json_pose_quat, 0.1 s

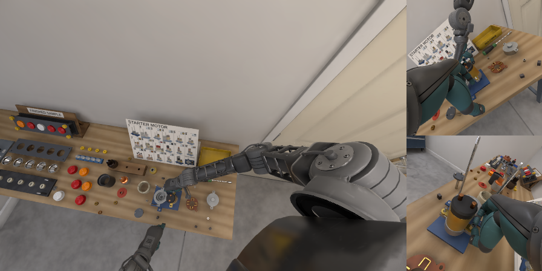R 396 -9 68, -10 12 -99, 77 63 0, 0, tips 15 35 107, 19 55 108, 6 44 74, -10 41 66. L 281 159 173, 0 0 -100, -46 89 0, 36, tips 15 -12 124, 16 -82 126, 6 -43 74, -10 -40 66. Base. Camera 201 -46 1027, 28 -32 -90, -75 -66 0
{"right": {"position": [0.396, -0.009, 0.068], "rotation": [0.071, -0.427, -0.901, -0.034], "gripper": 0.000, "thumb": [0.015, 0.035, 0.107], "index": [0.019, 0.055, 0.108], "middle": [0.006, 0.044, 0.074], "ring": [-0.010, 0.041, 0.066]}, "left": {"position": [0.281, 0.159, 0.173], "rotation": [0.000, -0.238, 0.971, -0.002], "gripper": 0.036, "thumb": [0.015, -0.012, 0.124], "index": [0.016, -0.082, 0.126], "middle": [0.006, -0.043, 0.074], "ring": [-0.010, -0.040, 0.066]}, "base": [0.000, 0.000, 0.000]}

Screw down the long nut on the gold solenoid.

{"right": {"position": [0.391, -0.005, 0.066], "rotation": [0.073, -0.426, -0.901, -0.034], "gripper": 0.004, "thumb": [0.019, 0.032, 0.106], "index": [0.018, 0.061, 0.108], "middle": [0.006, 0.044, 0.073]}, "left": {"position": [0.280, 0.160, 0.173]}}
